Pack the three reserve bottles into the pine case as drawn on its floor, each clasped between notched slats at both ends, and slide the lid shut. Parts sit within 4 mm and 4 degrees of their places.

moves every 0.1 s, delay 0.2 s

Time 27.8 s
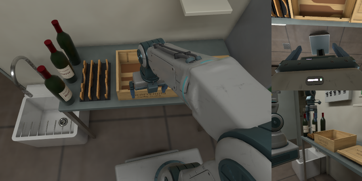C561 R512643326501600500598499520110e534540253

hold
R495503505499500501500
R488507513498501503481
R479513522497501505500
R471517529497501505474
R466520533498501505500
R464522534498501504481
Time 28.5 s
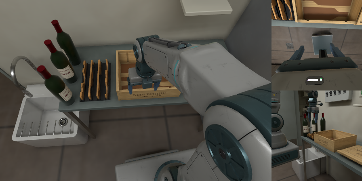C561 R506647332496600497598505519076e533541262

R464522533499500503500
R463522532500500502484
R463522531
R463522531501501500500
R463522532501502499500
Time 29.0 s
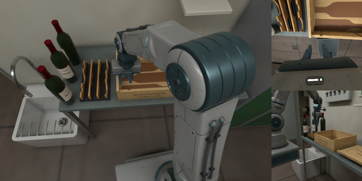C561 R486659350491599494598510518034e526549287

R462522531502503498500
R463521530503504497500
R464519529503505496500
R470515524503505495500
R478511518503504495500
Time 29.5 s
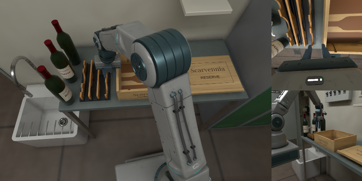C561 R466670366495600497599506513034e512563304

R487505510503503497500
R495502504
hold
hold
R501501500
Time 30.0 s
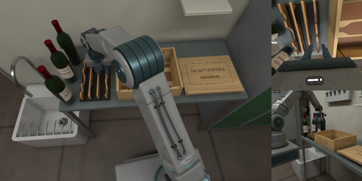C561 R457675372500600500600500508034e501572309

R502509501
R503520503500501499500
R502529503
R500533501
R500533499
R500531500
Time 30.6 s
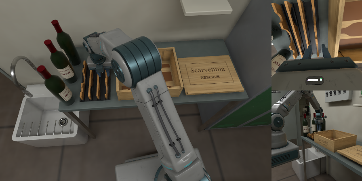C561 R458682373501600500600499507034e499576312

R500525500
R500517500
R500508500
hold
hold
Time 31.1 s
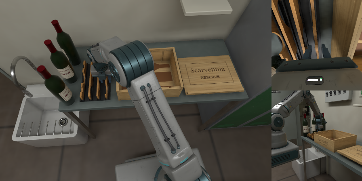C561 R458697373501600500600499507034e496583316

R501500500500500500466
hold
hold
hold
hold
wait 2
